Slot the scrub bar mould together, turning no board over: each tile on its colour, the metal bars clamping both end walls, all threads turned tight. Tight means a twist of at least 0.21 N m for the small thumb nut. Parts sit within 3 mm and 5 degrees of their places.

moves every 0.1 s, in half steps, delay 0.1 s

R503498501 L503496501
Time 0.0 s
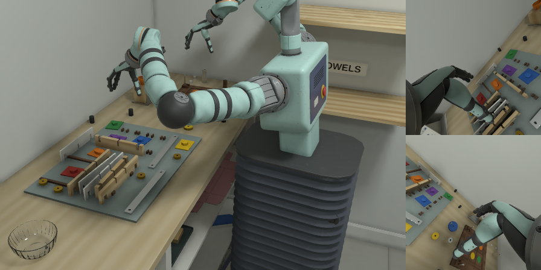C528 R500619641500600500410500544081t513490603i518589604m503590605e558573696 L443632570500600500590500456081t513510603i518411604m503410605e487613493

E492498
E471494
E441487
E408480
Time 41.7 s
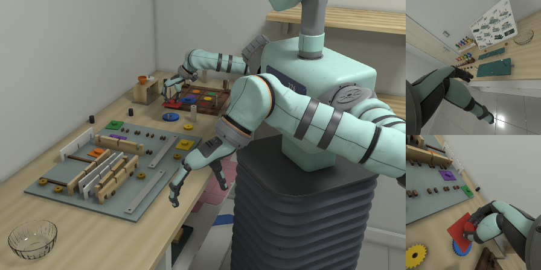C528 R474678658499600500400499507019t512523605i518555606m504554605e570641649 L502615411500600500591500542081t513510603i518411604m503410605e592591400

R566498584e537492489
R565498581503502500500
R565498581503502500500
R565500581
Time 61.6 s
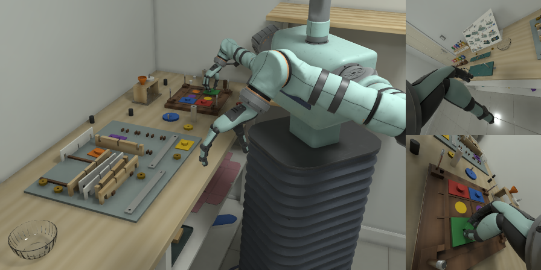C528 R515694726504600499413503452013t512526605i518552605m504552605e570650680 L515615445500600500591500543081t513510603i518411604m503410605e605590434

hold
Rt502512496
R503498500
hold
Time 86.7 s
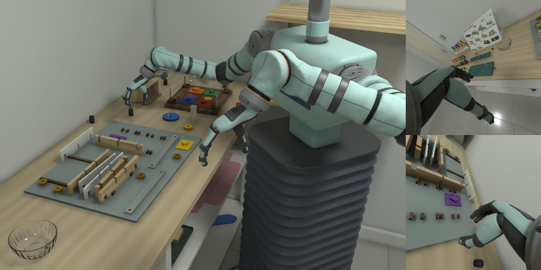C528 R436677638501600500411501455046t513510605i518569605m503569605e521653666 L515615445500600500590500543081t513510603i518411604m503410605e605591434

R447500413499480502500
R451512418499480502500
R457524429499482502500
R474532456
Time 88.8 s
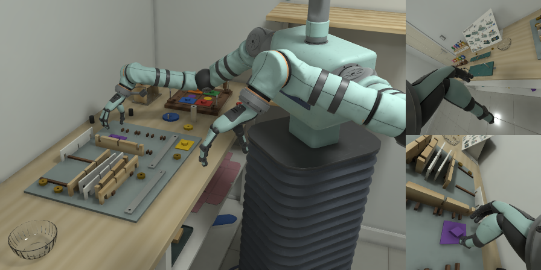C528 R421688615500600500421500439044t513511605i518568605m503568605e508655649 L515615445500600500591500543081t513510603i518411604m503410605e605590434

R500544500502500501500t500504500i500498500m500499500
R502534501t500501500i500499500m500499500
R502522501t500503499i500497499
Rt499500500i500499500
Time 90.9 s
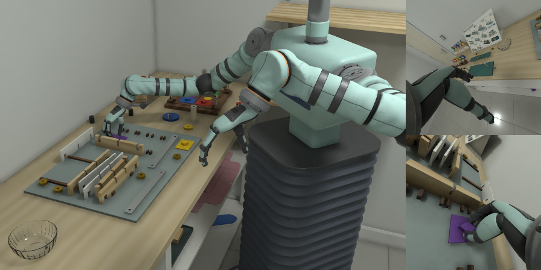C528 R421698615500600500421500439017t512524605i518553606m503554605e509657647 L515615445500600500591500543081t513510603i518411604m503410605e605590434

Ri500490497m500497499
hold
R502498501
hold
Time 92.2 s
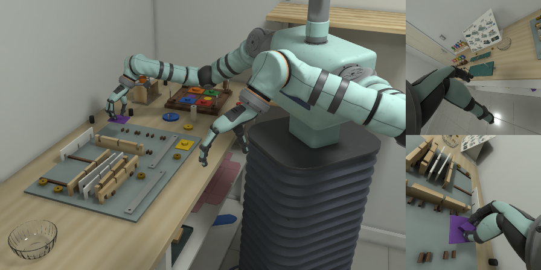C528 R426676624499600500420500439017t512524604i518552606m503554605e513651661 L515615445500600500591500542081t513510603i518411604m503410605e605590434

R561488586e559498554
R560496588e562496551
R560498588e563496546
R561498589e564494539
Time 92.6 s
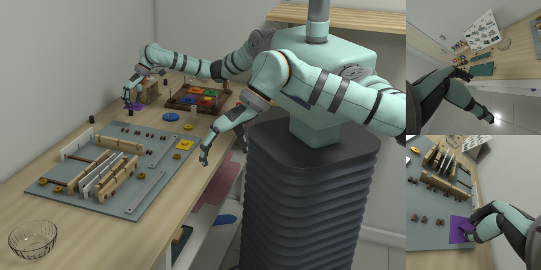C528 R439674643499600500421499439017t512524604i518552606m503554605e527650672 L515615445500600500591500543081t513510603i518411604m503410605e605590434

R563500588e563494534
R563498588e561492530
R563498588t503513497e558492527
R561498589501498498500e555490524
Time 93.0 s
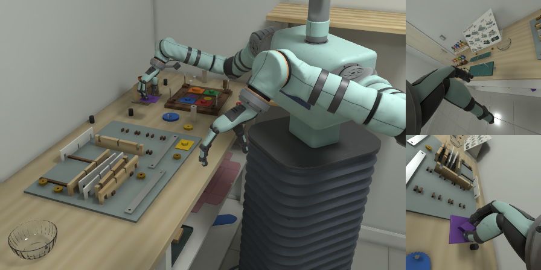C528 R451674660499600500421499439017t512524604i518552606m503554605e538649677 L515615445500600500591500542081t513510603i518411604m503410605e605590434

R563500590e552490519
R561498589
R563498588
R563500588
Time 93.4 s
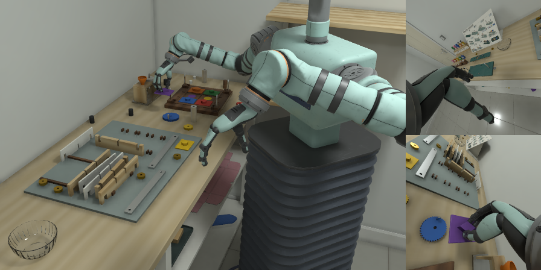C528 R466674682500600500421500438017t513524605i518552606m503554605e552646683 L515615445500600500591500543081t513510603i518411604m503410605e605590434

R563498588500500500500
R563498588e528486510
R563500588e521486509
R560506585e514486509
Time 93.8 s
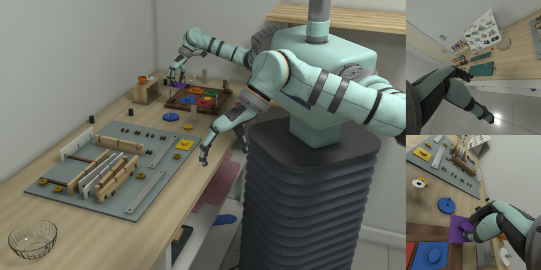C528 R479674701499600500421499438017t513524605i518552606m503554605e559643685 L515615445500600500591500543081t513510603i518411604m503410605e605590434

R555526578501500498500
R548548568
R533562545
R516566521
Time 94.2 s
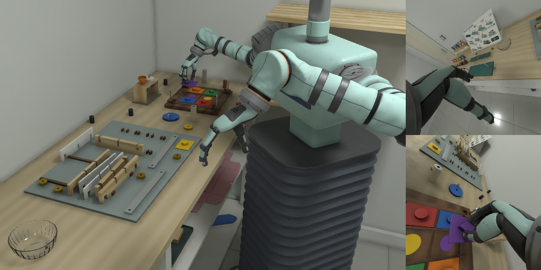C528 R489680716500600499421499438017t513524605i518552606m503554605e560643685 L515615445500600500591500543081t513510603i518411604m503410605e605590434

R508552506
R503532500
R501514498
hold
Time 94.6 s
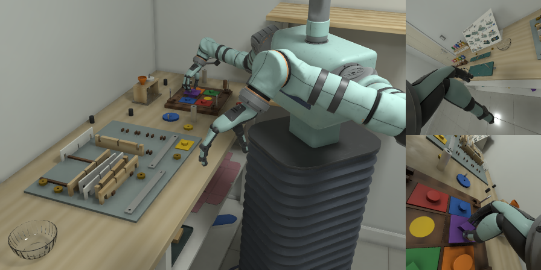C528 R491692719500600500421500438017t513524605i518552606m503554605e557647683 L515615445500600500591500543081t513510603i518411604m503410605e605590434

hold
Ri499489496m501497499
hold
hold
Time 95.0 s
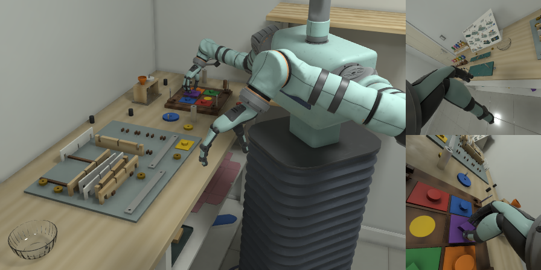C528 R491693719500600500421500438017t513523605i518552606m504554605e557647683 L515615445500600500591500543081t513510603i518411604m503410605e605590434

hold
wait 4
R500500497500502500500
R500504497500506500500
R501508498
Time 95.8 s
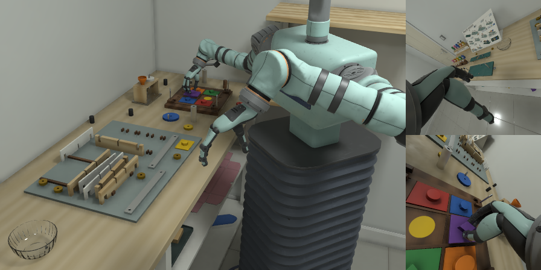C528 R491693718500600500420500440017t513523605i518552606m504554605e557647683 L515615445500600500591500543081t513510603i518411604m503410605e605590434

R501512498
hold
hold
hold
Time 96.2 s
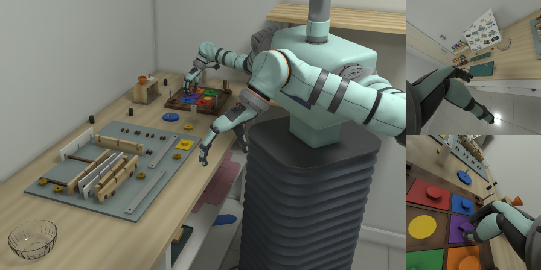C528 R491695718500600500420500440017t513523605i518552606m504554605e557648682 L515615445500600500591500543081t513510603i518411604m503410605e605590434

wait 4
Rt501507499i499495499m500499500
Rt500501500i500499500m500499500
Rt500499500i500501500m500501500
Rt500499500i500501500m500502500
Rt500498500i500502500m500503500
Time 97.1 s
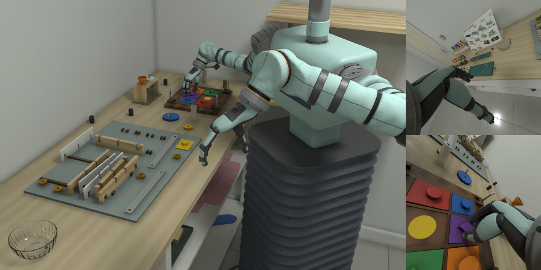C528 R491695718500600500420500440020t513521605i518554606m504555605e557648682 L515615445500600500591500543081t513510603i518411604m503410605e605590434

Rt500498500i500503500m500503500
Rt500495499i500508499m500506500
Rt500496499i500506499m500504500
Rt500498500
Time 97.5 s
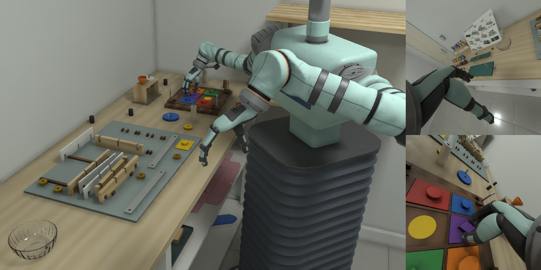C528 R491695718500600500420500440030t512518605i518560605m504560605e557648682 L515615445500600500591500543081t513510603i518411604m503410605e605590434

hold
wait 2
R502496501
R502494501
Rt500500499
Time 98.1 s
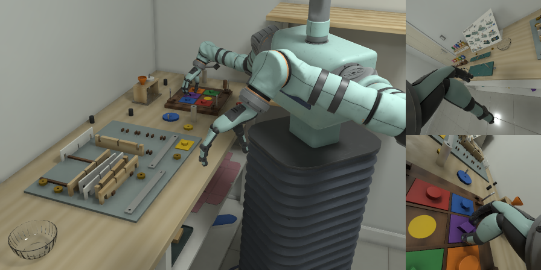C528 R491695719500600500420500440031t512517605i518561605m504561605e557648682 L515615445500600500591500543081t513510603i518411604m503410605e605590434

hold
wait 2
R501496498
R501488498t500497500i500503500m500503500
R503476500
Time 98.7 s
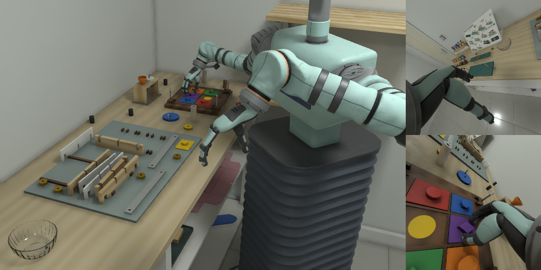C528 R491695719500600500420500440031t512517604i518561605m504561605e557648682 L515615445500600500591500543081t513510603i518411604m503410605e605590434

R502460494500498500500
R501440483499496502500
R500434462499490502500
R501444433500482500500e529496503
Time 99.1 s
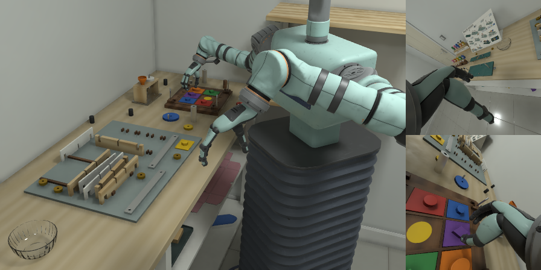C528 R491685716500600500421500438036t512515604i518564605m504564605e562644684 L515615445500600500591500543081t513510603i518411604m503410605e605590434

R500462415498476499500e527506496
R499482403498472499500
R498494398497470500500
R500496399497470500500
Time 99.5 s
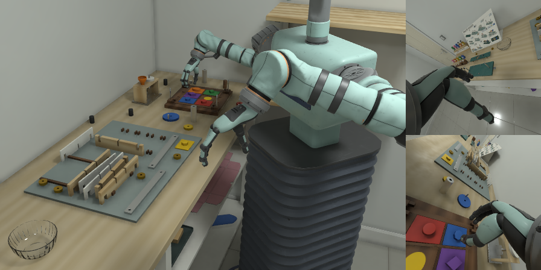C528 R490679697500600501434501425037t512515604i518564605m504564605e567646683 L515615445500600500590500543081t513510603i518411604m503410605e605591434

R500498399497470500500
R498498398497470500500e498514490
R498498398497472500500e490516490
R498498398499472502500e486514491
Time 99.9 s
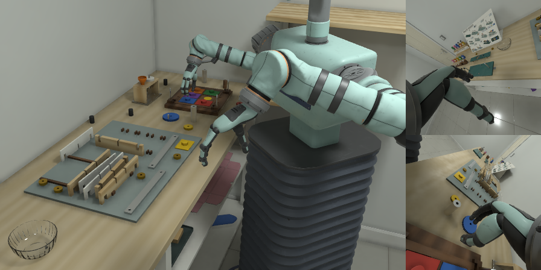C528 R490678674500600500452501412037t512515604i518564605m504564605e567649681 L515615445500600500590500543081t513510603i518411604m503410605e605590434

R498498398499470502500e481510495
R497498399497470500500e473510496
R497498399498472499500e465512492
R498496398498472499500e461514491
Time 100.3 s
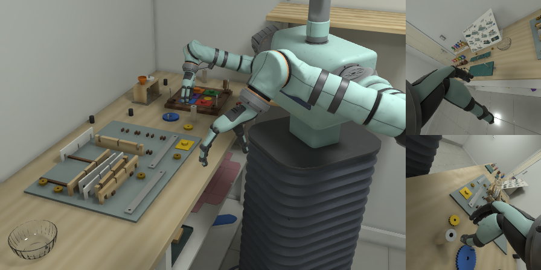C528 R489679652500600501473501404037t512515604i518564605m504564605e562651680 L515615445500600500591500543081t513510603i518411604m503410605e605591434

R500496399497470500500
R499498401499470502500
R497498399499470502500e440514482
R497498399497472500500e434516477
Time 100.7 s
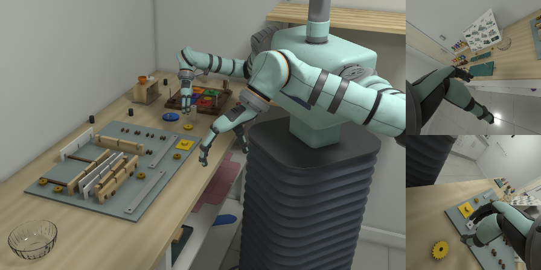C528 R489679630500600501495501400037t512515604i518564605m504564605e550654677 L515615445500600500591500543081t513510603i518411604m503410605e605590434

R497502402497472500500e433518471
R498510408499474502500e438522462
R499518429499480502500e458524463
R500528462498488499500e484524469
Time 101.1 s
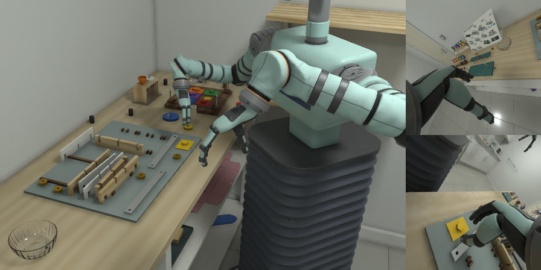C528 R488680611500600501513501401037t512515604i518564605m504564605e540657672 L515615445500600500591500543081t513510603i518411604m503410605e605591434

R503524484e501520480
R503510497499498502500e502510491
Re501504498
R500498500
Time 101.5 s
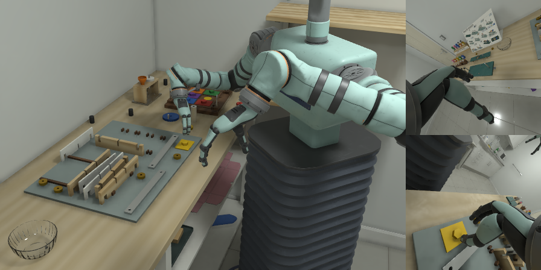C528 R488685606500600500519500402037t512515604i518564605m504564605e538660668 L515615445500600500591500543081t513510603i518411604m503410605e605590434

hold
hold
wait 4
R502498501
hold
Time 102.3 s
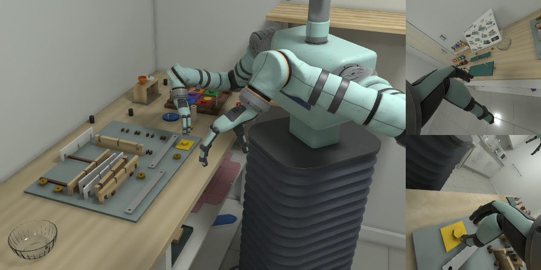C528 R488685606500600500519500402037t512515604i518564605m504564605e538660668 L515615445500600500591500543081t513510603i518411604m503410605e605591434

R502498501
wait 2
R502516501
R500534503
R500542500
R500544500
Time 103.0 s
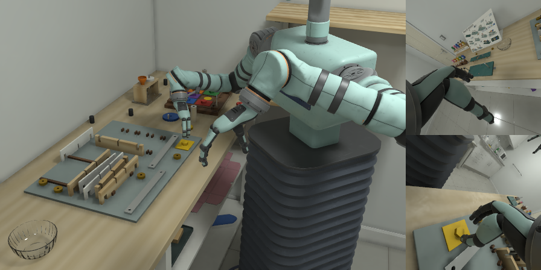C528 R488690606500600500519500402037t512515604i518564605m504564605e540663666 L515615445500600500591500543081t513510603i518411604m503410605e605591434

R502534501
R502522501
Re507510488
R503500500
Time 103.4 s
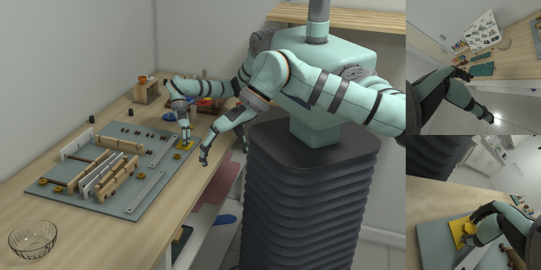C528 R488698606500600500519500402037t512515604i518564605m504564605e543666663 L515615445500600500591500543081t513510603i518411604m503410605e605590434

hold
R502498501
Rt500503500i499498500m500497500
Rt500505500i499496500m500495500
Ri500496500m500495500
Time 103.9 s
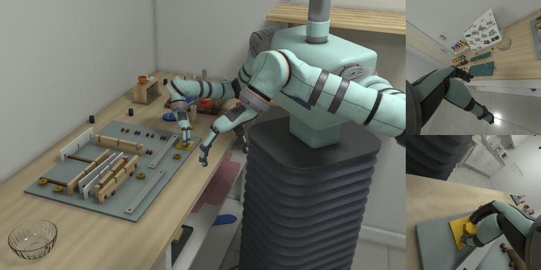C528 R488698606500600500519500402034t512516604i518563605m504562605e543666662 L515615445500600500591500543081t513510603i518411604m503410605e605590434

Rt500504500i500496500m500495500
Rt500504500i500496500m500495500
Ri500496500m500495500
Rt500503500i500496500m500495500
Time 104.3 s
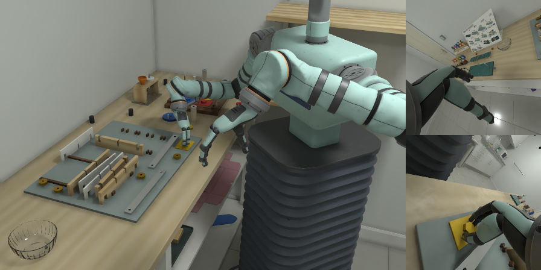C528 R488698606500600500519500402025t512520604i518558605m504557605e543666662 L515615445500600500591500543081t513510603i518411604m503410605e605590434

Rt500503500i500496500m500495500
Rt500499500i500496500m500500499
Ri500496500m500500499
Rt500503500i500499500m500498499
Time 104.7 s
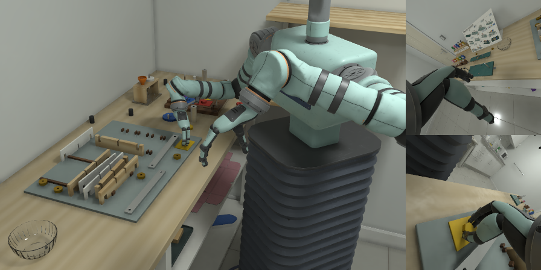C528 R488698606500600500519500402020t512521604i518554605m504554605e543666662 L515615445500600500591500543081t513510603i518411604m503410605e605590434

Rt501509498i500498499m500496499
Rt501514497i500496498m500495499
Ri500494498m500495499
hold
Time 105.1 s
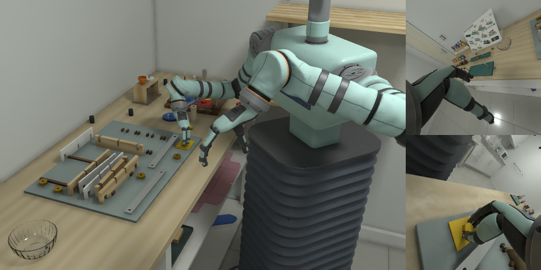C528 R488698606500600500519500402017t513523604i518553605m504552605e543666662 L515615445500600500591500543081t513510603i518411604m503410605e605590434

Rm500494498
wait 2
R502480501
R502460504500502500500
R504438514500506500500
